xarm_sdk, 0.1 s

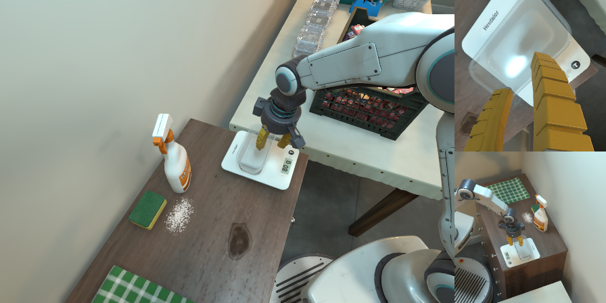R 503 108 123, 13 3 -99, 25 -97 0, 47. Camera 158 366 668, 54 -20 -82, -38 -93 -2
arm.set_servo_cartesian([503.4, 107.5, 123.4, 179.8, -7.8, 14.4])
arm.set_gripper_position(398)

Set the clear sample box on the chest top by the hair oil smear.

arm.set_servo_cartesian([508.7, 99.3, 106.1, 179.4, -8.2, 14.6])
arm.set_gripper_position(389)
